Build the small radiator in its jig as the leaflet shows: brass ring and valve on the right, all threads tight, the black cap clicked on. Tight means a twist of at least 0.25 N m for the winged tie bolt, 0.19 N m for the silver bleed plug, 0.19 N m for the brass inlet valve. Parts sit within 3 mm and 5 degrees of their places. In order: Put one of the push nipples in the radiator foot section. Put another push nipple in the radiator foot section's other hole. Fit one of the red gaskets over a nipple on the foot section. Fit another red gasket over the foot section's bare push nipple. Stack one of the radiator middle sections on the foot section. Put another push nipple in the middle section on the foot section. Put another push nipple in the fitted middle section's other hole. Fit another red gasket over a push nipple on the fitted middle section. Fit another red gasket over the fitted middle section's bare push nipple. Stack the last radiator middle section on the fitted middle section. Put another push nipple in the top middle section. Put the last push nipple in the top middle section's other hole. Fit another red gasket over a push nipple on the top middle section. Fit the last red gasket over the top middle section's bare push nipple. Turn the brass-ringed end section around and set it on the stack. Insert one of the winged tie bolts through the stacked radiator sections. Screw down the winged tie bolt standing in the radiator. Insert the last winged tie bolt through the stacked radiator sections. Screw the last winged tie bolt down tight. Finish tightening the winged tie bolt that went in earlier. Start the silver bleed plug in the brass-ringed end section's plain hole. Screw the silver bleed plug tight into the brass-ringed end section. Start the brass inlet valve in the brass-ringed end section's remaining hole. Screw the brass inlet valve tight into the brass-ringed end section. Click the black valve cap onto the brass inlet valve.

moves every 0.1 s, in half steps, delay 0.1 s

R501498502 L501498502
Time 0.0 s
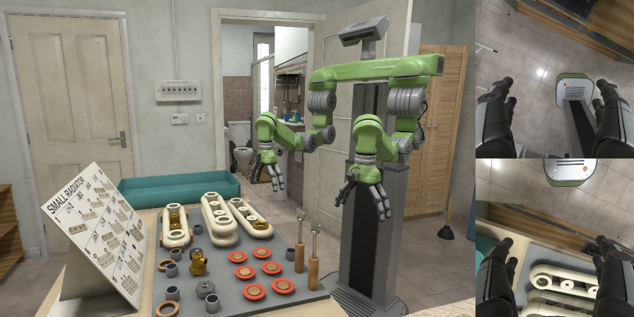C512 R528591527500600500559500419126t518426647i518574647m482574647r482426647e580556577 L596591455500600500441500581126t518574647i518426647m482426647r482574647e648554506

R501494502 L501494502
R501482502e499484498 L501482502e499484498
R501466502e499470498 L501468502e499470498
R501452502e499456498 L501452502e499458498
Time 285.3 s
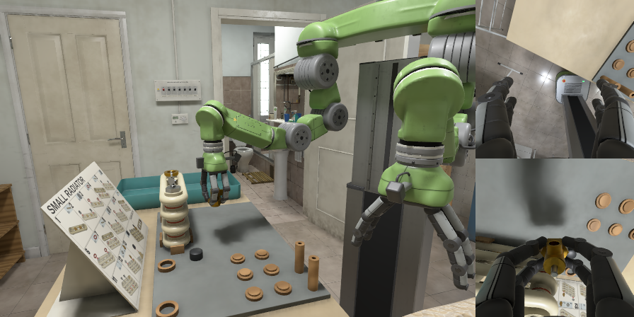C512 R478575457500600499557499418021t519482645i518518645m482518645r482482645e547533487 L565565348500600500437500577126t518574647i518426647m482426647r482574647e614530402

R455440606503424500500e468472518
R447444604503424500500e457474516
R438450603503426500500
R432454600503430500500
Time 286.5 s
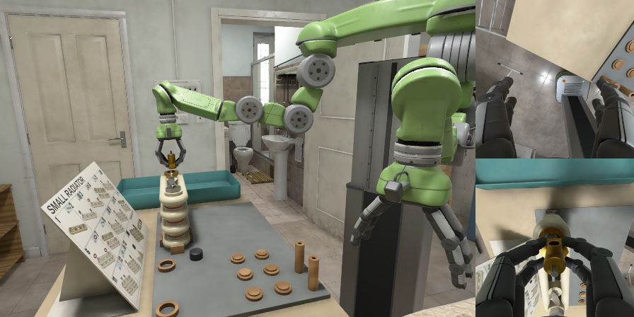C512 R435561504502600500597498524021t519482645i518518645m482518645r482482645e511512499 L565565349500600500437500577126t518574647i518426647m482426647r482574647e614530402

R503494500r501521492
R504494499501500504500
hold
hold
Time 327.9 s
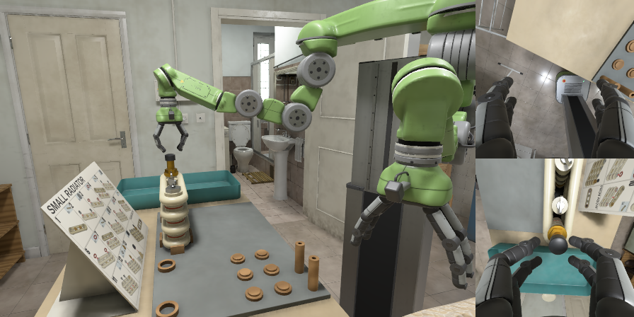C512 R438545504500600500406500465044t518470647i518530646m482530647r482470647e510507499 L565565349500600500437500577126t518574647i518426647m482426647r482574647e614529402

R555488498
R530494498
R509498499
hold
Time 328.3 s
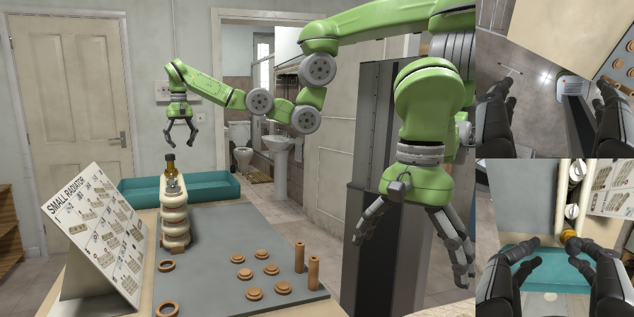C512 R446542503499600500406499465044t518470647i518530646m482530647r482470647e518506499 L565565349500600500437500577126t518574647i518426647m482426647r482574647e614529402

hold
hold
R481506504
R458516503
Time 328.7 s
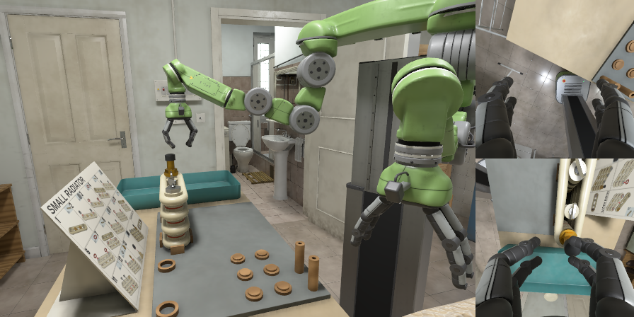C512 R444543503500600500406500465044t518470647i518530646m482530647r482470647e517506499 L565565349500600500437500577126t518574647i518426647m482426647r482574647e614529402

R448528503
R454540504e461520501
R472544503e481526501
R493538500t500503500i500498500m500497500r500503500e497530500
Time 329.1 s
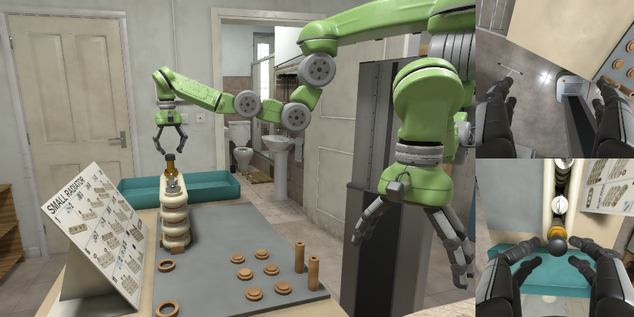C512 R435550504501600500406501465044t518470647i518530646m482530647r482470647e509508499 L565565349500600500437500577126t518574647i518426647m482426647r482574647e614529402

R504522499t500508500i500492500m500491500r500509500e503524498
R507508500t500512500i500489500m500488500r500512500e502512499
Rt500512500i500489500m500488500r500512500e499504498
Rt500505500i500494500m500495500r500505500
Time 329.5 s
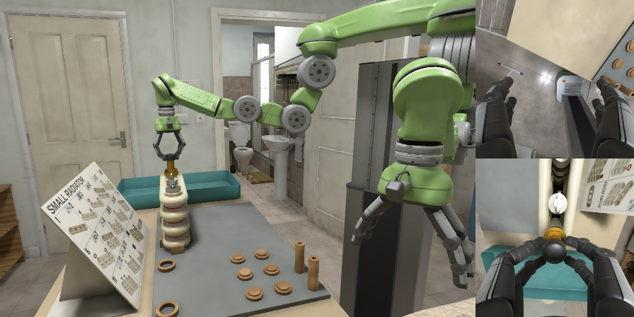C512 R435554504500600500406500465023t518482647i518520646m482520647r482481647e509512499 L565565349500600500437500577126t518574647i518426647m482426647r482574647e614530402

Rt500504500i500495500m500498500r500505500
Rt500505498i500494498m500493497r500507497
Rt500514494i500483493m500481492r500519492
Rt500519491i500476489m500474488r500526487
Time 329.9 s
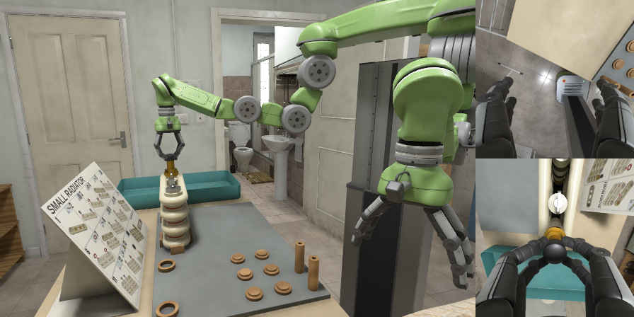C512 R435554504500600500406500465016t519485646i518517646m482516646r482484646e509512499 L565565349500600500437500577126t518574647i518426647m482426647r482574647e614530402

R502500499t500516493i500479491m500478491r500523490
R502506499i500479491m500478491r500522490
R504512499t499516493m500479491
R504518499t499515493i500481491m500481491
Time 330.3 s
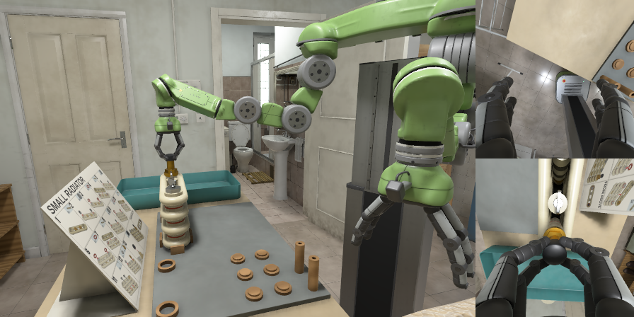C512 R435555504500600500406500465012t519486645i518514645m482514645r482486645e509513499 L565565349500600500437500577126t518574647i518426647m482426647r482574647e614529402

R502520499t499514494i500482492m500481492r500519491
R502520499
hold
Ri500481491m500480491r500520491
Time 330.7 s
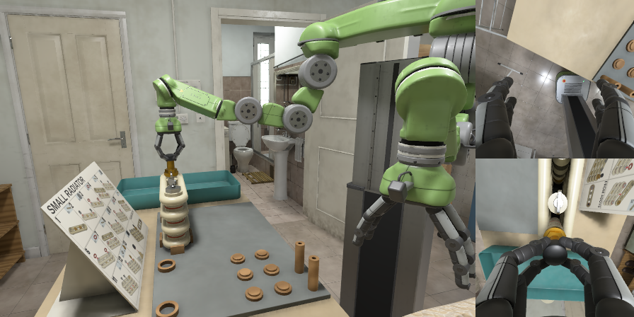C512 R435555504499600500406499465011t519487645i518514645m482514645r482487645e509514499 L566565348500600500437500577126t518574647i518426647m482426647r482574647e614530402

hold
R502516499
R503508500t499514494i500481491m500479491r500521490
R503500500
R502496499
R502494499
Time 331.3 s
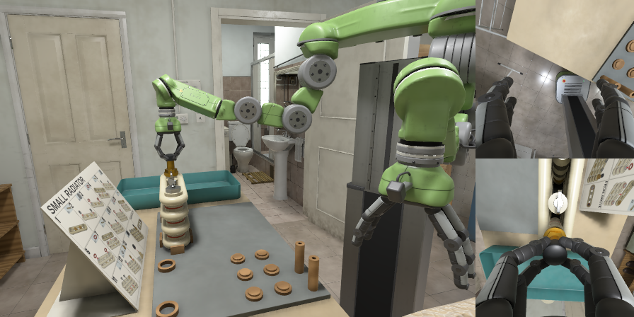C512 R435555504500600500406500465012t519487645i518514645m482514645r482487645e509513499 L565565348500600500437500577126t518574647i518426647m482426647r482574647e614530402

hold
hold
R504504499
R503514500
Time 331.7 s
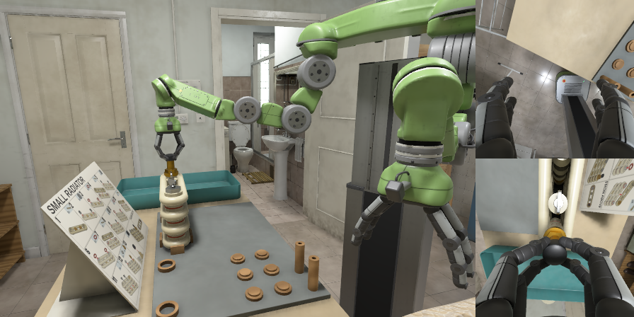C512 R435555504500600500406500465012t519486645i518514645m482514645r482487645e509513499 L565565349500600500437500577126t518574647i518426647m482426647r482574647e614530402

R502524499
R502530499
R502532499
hold
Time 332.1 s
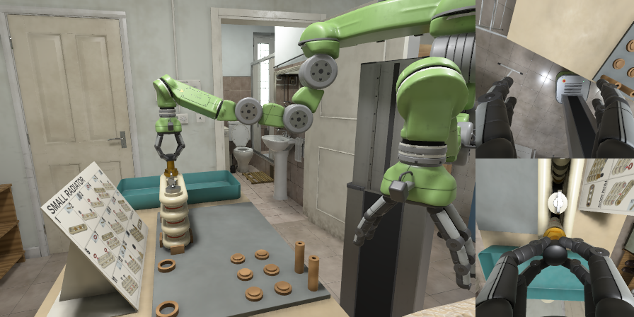C512 R435555504499600500406499465011t519487645i518514644m482514645r482487645e509514499 L566565348500600500437500577126t518574647i518426647m482426647r482574647e614529402

Rt499515494i500480491m500478490r500521490
hold
Rt499515493i500479490m500477489r500522489
hold
R502528499
R502516499t499517493i500477490m500476489r500524489
R502504499t499518492i500476488m500474487r500526487
R502498499i500475488m500473487
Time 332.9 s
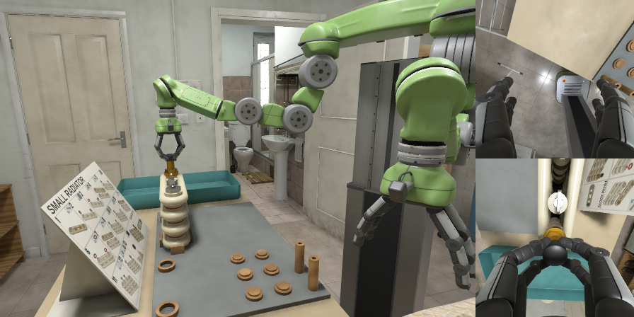C512 R435555504499600500406499465011t519487645i518514644m482514644r482487645e509514499 L565565348500600500437500577126t518574647i518426647m482426647r482574647e614530402

R503494500i500476488m500474488
hold
Rt499517492i500477488m500476488r500525487
Ri500478489m500477489r500524488
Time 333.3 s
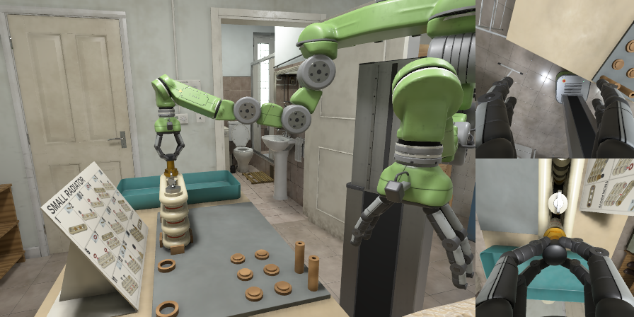C512 R435555504500600500406500465011t519487645i518513645m482513645r482487645e509513499 L565565349500600500437500577126t518574647i518426647m482426647r482574647e614530402

hold
Rt499516493i500479490m500478490r500523489
hold
Rt500508497i500489496m500488496r500512495
R503498498t500500499i500499500m500499500r500501500
Rt500499500i500501500m500501500r500499500
Rt500499500m500501500r500499500
Rt500499499i500502499m500502499r500499499
Rt500498500i500502500m500502500r500498500
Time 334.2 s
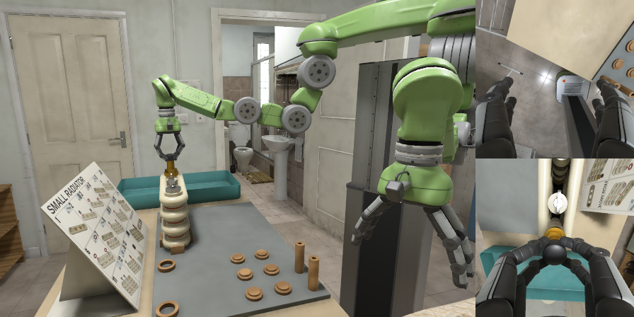C512 R435555504500600500406500465016t519484645i518516645m482516645r482484646e509513499 L565565349500600500437500577126t518574647i518426647m482426647r482574647e614529402

R503498500t499490500i500511500m500510500r500489500
Rt499484501i500516501m500515501r500484501
Rt499488501i500512501m500512501r500485500
Rt500495501i500505501m500506501r500494501
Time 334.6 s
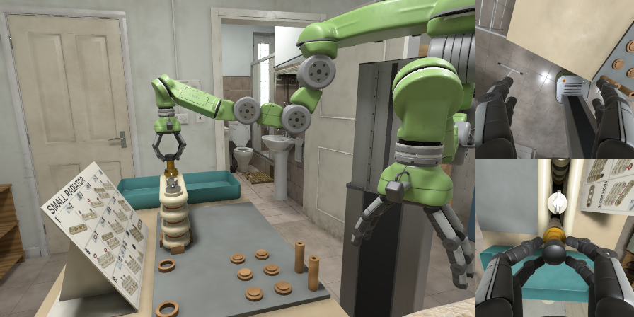C512 R434555504500600500406500465040t519472646i518527646m482527646r482473646e509513499 L565565349500600500437500577126t518574647i518426647m482426647r482574647e614529402

hold
R504486499
R504466499r500501500
R509448499
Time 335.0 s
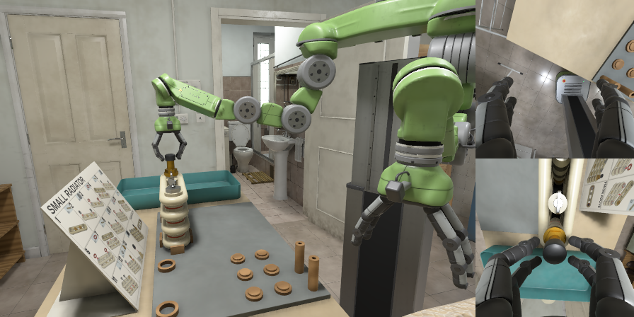C512 R435552504500600500406500465044t519470646i518530647m482530646r482469647e509511499 L565565349500600500437500577126t518574647i518426647m482426647r482574647e614529402

R520442498
R536448496
R549462497
R545478497
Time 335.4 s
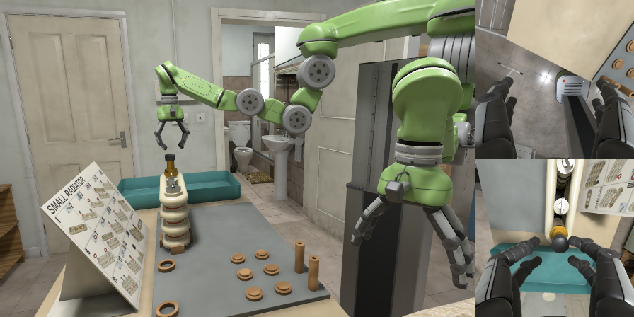C512 R439543503500600500406500465044t519470646i518530647m482530647r482470647e511506499 L565565349500600500437500577126t518574647i518426647m482426647r482574647e614529402

R526490499
hold
hold
hold
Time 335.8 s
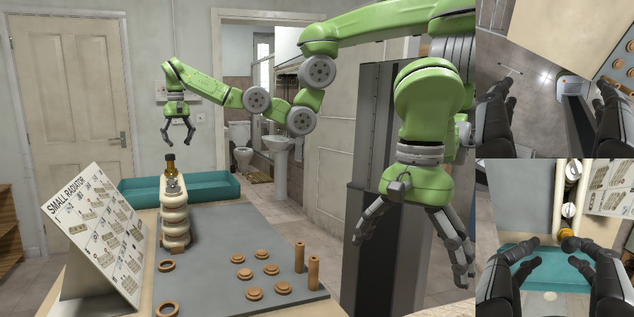C512 R443541503500600500406500465044t519470646i518530647m482530647r482470647e516505499 L565565349500600500437500577126t518574647i518426647m482426647r482574647e614529402

hold
hold
hold
hold
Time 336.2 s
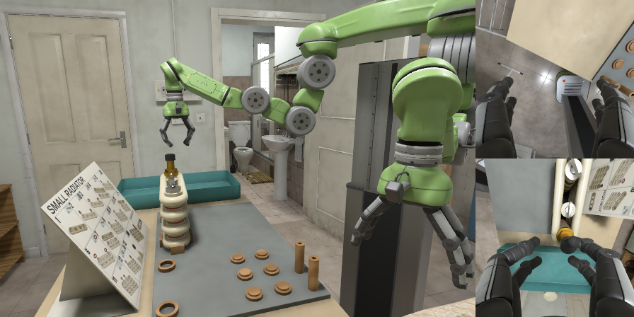C512 R443541503500600500406500465044t519470646i518530647m482530647r482470647e516504499 L565565349500600500437500577126t518574647i518426647m482426647r482574647e614530402

hold
hold
hold
R503498500
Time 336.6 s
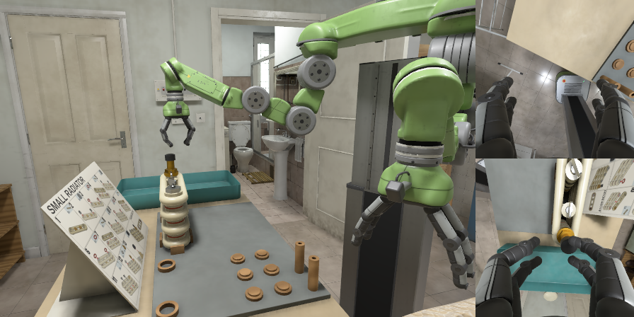C512 R443541503500600500406500465044t519470646i518530647m482530646r482470647e516504499 L565565349500600500437500577126t518574647i518426647m482426647r482574647e614530402

hold
hold
hold
hold
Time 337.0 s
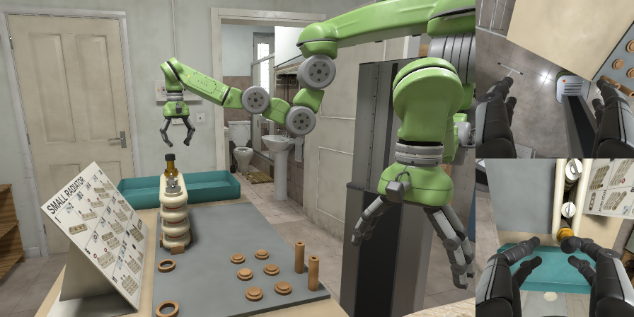C512 R443541503500600500406500465044t519470646i518530647m482530646r482470647e516504499 L565565349500600500437500577126t518574647i518426647m482426647r482574647e614530402

hold
hold
hold
hold
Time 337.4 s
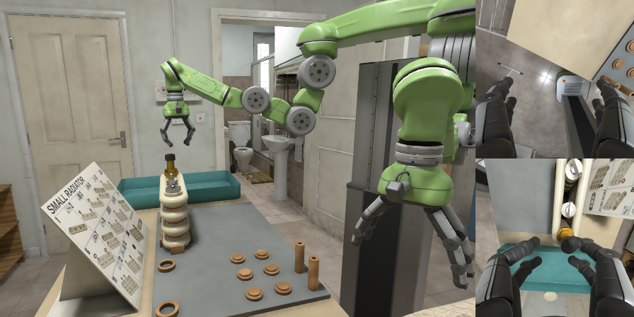C512 R443541503500600500406500465044t519470646i518530647m482530646r482470647e516504499 L565565349500600500437500577126t518574647i518426647m482426647r482574647e614530402

done
